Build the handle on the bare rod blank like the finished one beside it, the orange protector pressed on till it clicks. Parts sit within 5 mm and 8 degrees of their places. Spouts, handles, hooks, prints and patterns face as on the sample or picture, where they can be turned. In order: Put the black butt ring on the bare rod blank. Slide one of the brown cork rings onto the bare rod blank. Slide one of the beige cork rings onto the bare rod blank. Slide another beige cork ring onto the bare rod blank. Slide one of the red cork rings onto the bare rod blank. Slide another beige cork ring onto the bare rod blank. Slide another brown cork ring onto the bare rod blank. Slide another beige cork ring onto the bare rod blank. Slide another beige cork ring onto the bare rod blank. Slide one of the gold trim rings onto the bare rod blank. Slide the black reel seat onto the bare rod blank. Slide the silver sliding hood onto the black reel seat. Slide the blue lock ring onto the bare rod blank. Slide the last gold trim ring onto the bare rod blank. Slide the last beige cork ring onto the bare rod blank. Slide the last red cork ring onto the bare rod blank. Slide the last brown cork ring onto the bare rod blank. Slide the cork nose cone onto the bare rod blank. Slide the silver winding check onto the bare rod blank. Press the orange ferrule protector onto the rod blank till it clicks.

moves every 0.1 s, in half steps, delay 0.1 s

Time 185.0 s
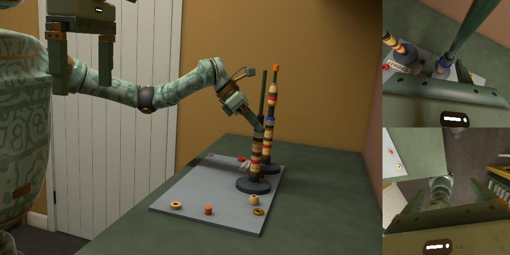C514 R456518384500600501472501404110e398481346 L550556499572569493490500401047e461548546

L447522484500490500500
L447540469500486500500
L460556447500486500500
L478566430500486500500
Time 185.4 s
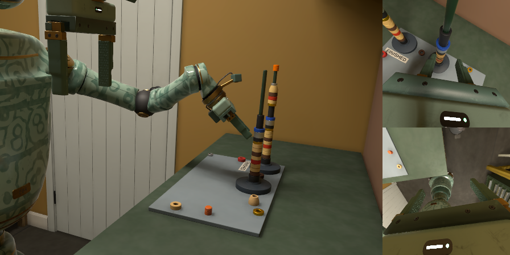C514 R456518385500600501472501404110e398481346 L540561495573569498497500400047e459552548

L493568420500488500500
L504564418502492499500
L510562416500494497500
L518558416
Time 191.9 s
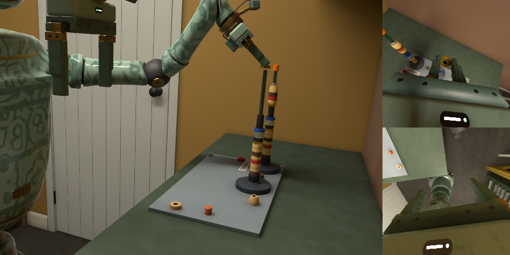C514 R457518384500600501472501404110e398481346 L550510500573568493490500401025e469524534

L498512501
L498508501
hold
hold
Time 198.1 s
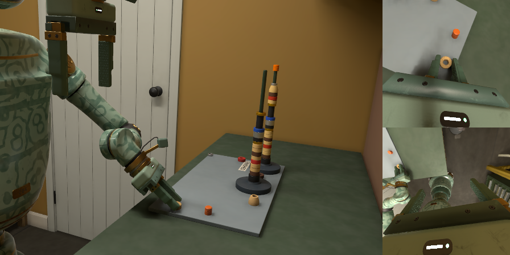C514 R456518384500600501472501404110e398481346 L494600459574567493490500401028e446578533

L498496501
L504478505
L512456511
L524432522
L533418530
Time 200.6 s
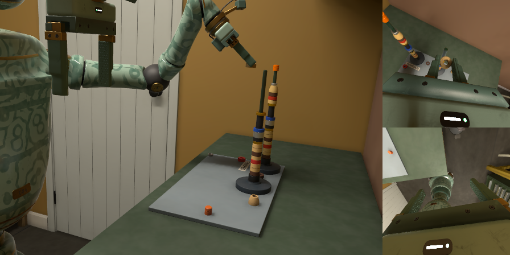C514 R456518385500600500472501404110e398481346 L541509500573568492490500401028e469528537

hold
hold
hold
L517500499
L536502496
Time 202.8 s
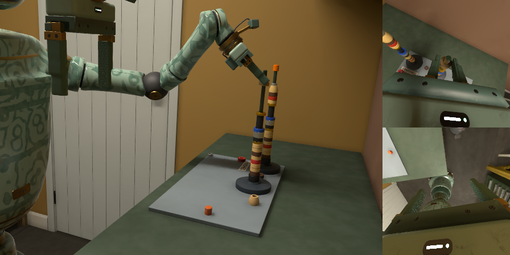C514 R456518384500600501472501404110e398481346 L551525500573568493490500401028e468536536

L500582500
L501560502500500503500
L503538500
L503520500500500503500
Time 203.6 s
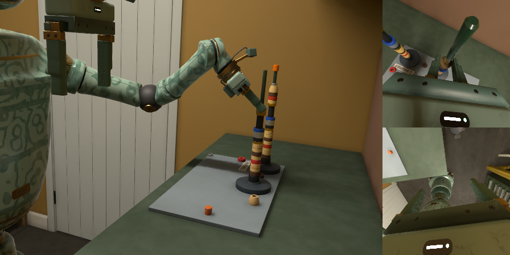C514 R456518384500600501472501404110e398481346 L551542500573568493490500401028e464546540

L500502500
L500494500
L493492501
L477498507500502500500
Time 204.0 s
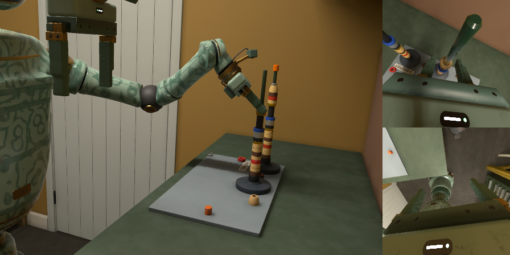C514 R457518385500600501472501404110e398481346 L551542500572569493490501401046e464546540

L458508515
L449528533498504501500e466532550
L448548550498506501500
L459560563500506500500
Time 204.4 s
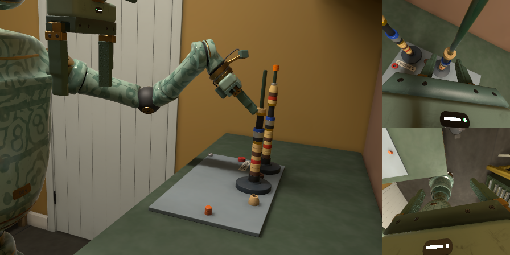C514 R456518384500600501472501404110e398481346 L544545503572569492488501401046e461549547

L473566573
L486568580500502500500
L496566582
L503564581
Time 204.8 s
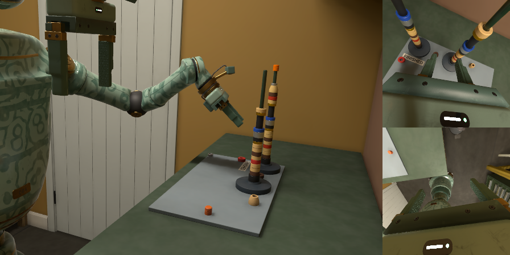C514 R456518385500600501472501404110e398481346 L538558517572568489485501401046e448555562

L510564583
L516560584500498500500e464508528
L518558584e470510520
L521558584502496499500
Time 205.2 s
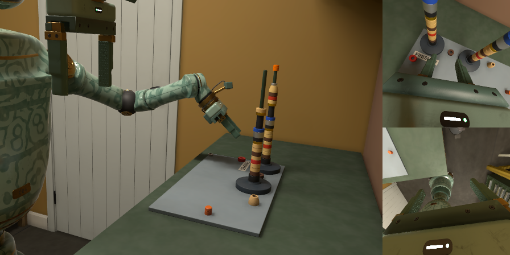C514 R456518385500600501472501404110e398481346 L540572536572568489485501401046e437557571

L524556584
L526554583500494500500
L525552576
L521542559499496498500
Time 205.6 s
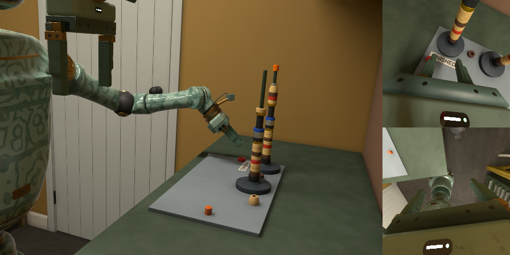C514 R456518385500600501472501404110e398481346 L545583552572568491487501401046e436557572

L515532542
L508516522502498499500
L502504506
hold
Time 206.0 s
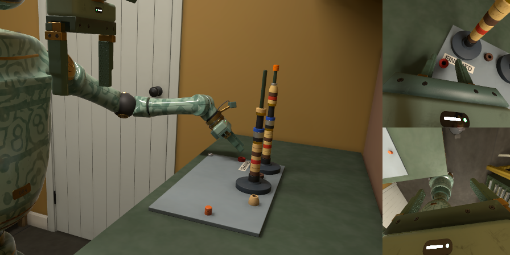C514 R456518385500600501472501404110e398481346 L548590561573568492489501401046e436559571

hold
hold
L504512499
L509524498
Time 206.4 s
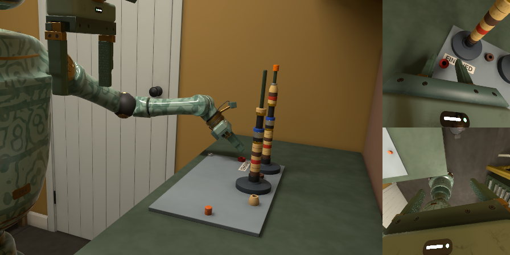C514 R456518385500600501472501404110e398481346 L548590561573568493489501401046e436559571

L509534498
L504536499
L502530499
L500520500
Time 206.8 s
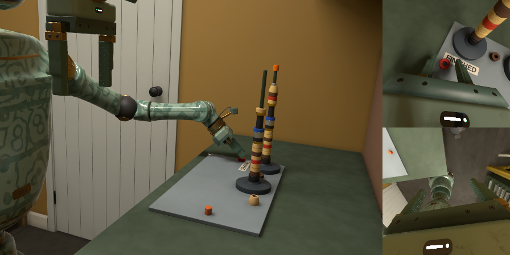C514 R456518385500600501472501404110e398481346 L550596561573568493489501401046e438561568

L500510500
hold
hold
L498498501500500500471
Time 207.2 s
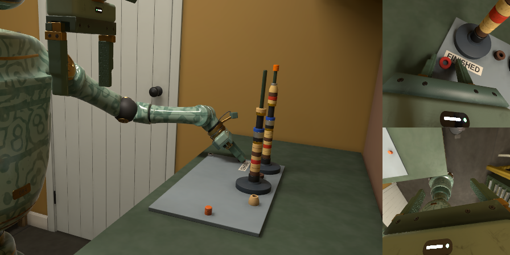C514 R456518385500600501472501404110e398481346 L550599561573568493489501401046e438562567

hold
hold
hold
L499496498
L498478494
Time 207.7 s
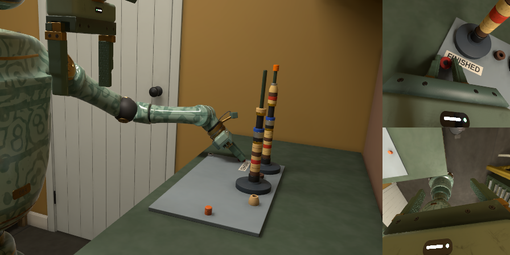C514 R456518385500600501472501404110e398481346 L550599561573568493489501401028e438562567

L496456485
L494432468e501488507
L492418457e505486503
L492410447
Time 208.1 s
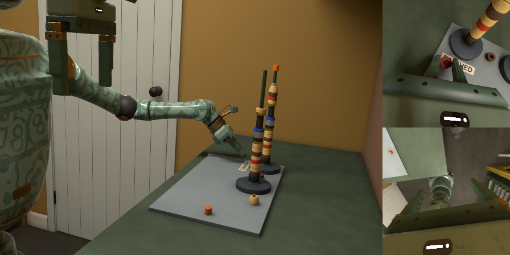C514 R456518385500600501472501404110e398481346 L550591558573568493489501401028e438560569

L491408442
L488412439
L490410438
L490410438
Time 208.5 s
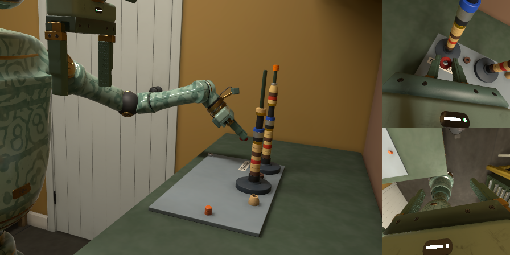C514 R456518385500600500472501404110e398481346 L548573546573568493489501401028e441556569

L490412438
L490414438
L490414438
L490412438e545476460
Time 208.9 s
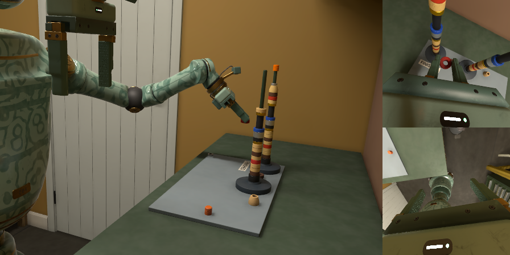C514 R456518385500600500472501404110e398481346 L545555533573568493490501401028e448551565

L490412438
L488412437
L488412437
L490412438
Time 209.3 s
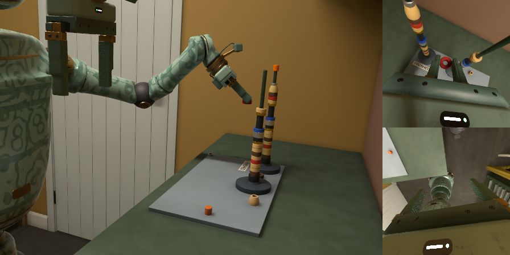C514 R456518385500600500472501404110e398481346 L543537520573568493490501401028e457545556

L492412438
L491414440
L492418444
L495432457
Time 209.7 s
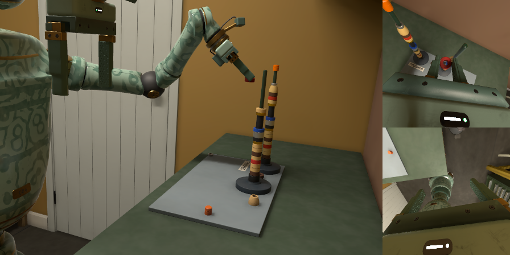C514 R456518385500600500472501404110e398481346 L542519507573568493490501401028e465534545

L498450470
L498474486
L500490497
hold
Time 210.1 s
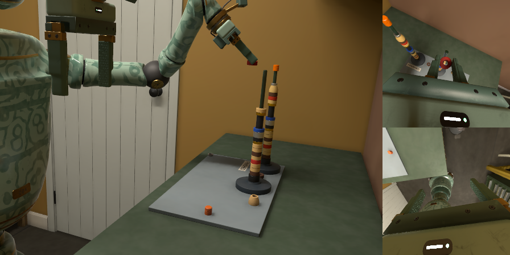C514 R456518384500600501472501404110e398481346 L541508501573568493490500401028e468525538

hold
hold
L517500499
L536500496
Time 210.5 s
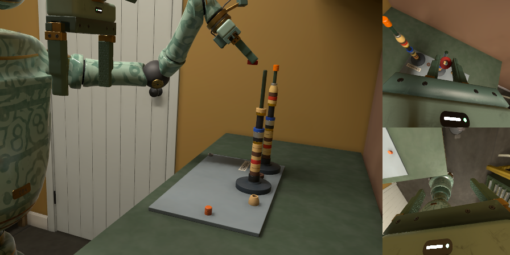C514 R456518385500600501472501404110e398481346 L542508501573568493490500401028e468525538

L543504495
L540508495
L526510499
L510512499
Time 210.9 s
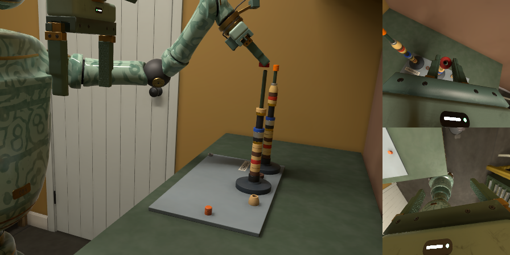C514 R456518384500600501472501404110e398481346 L550510500573568493490500401028e469524534

L503514500
L500514500
hold
hold
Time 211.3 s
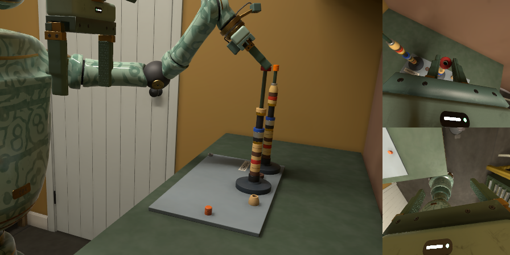C514 R456518384500600501472501404110e398481346 L551512500573568493490500401028e469526534

hold
L500510500
L500524500
L500542500
L501558502
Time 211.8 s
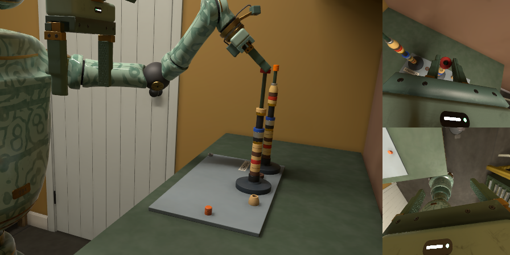C514 R456518384500600501472501404110e398481346 L551514500573568493490500401028e469527535

L501578502e490552516
L500592500e486562517
L500588500
L501574502
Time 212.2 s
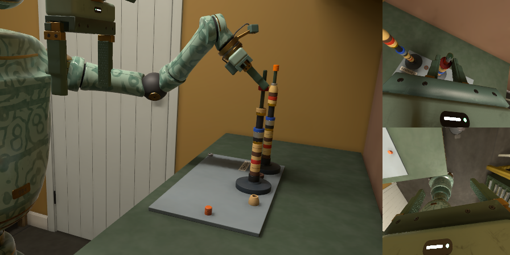C514 R456518384500600501472501404110e398481346 L551528500573567493490500401028e467537538

L503552500500500503500
L503534500501500504500
L503518500
L503514500
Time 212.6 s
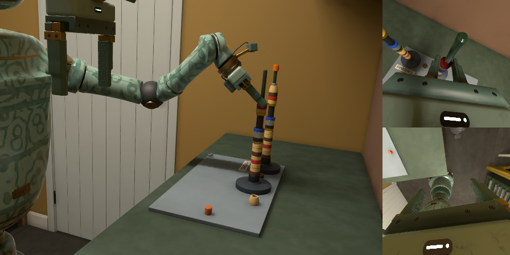C514 R456518385500600501472501404110e398481346 L551538500573568493490500401028e465543540

L503514500500500503500
hold
L503512500500500503518
L500506500
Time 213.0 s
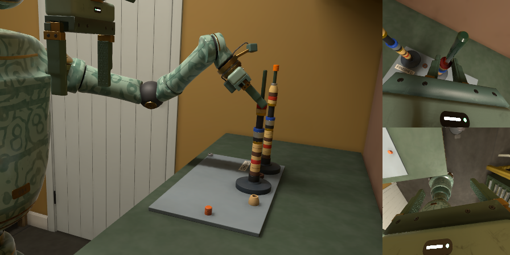C514 R456518384500600501472501404110e398481346 L551539500573568493490500401028e465543540

L500500500
hold
L493494501
L474502506500502500500
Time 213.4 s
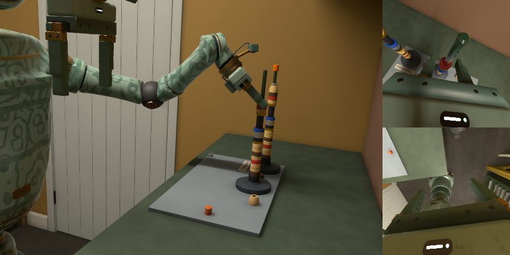C514 R456518384500600501472501404110e398481346 L551539499572569493490500401046e465543540

L458514515500506500496
L449538527500510500500
L452564536500514500500
L468586543500516500500
